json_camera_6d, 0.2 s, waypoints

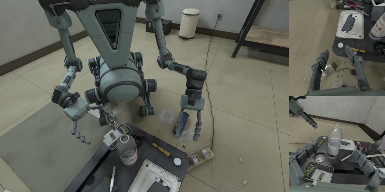R -164 133 518, 81 56 -18, -56 63 -53, 116. L 175 159 544, -13 99 6, -98 -14 14, 56. Camera 892, -2 -70 -72
{"right": {"position": [-0.164, 0.133, 0.518], "rotation": [0.189, -0.530, -0.826, -0.561, 0.632, -0.534], "gripper": 0.116}, "left": {"position": [0.175, 0.159, 0.544], "rotation": [-0.144, 0.046, -0.988, -0.981, -0.136, 0.137], "gripper": 0.056}}

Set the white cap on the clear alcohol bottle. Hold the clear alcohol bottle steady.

{"right": {"position": [-0.139, 0.164, 0.541], "rotation": [0.217, -0.533, -0.818, -0.584, 0.601, -0.546], "gripper": 0.116}, "left": {"position": [0.157, 0.198, 0.552], "rotation": [-0.153, 0.151, -0.977, -0.983, -0.125, 0.134], "gripper": 0.056}}
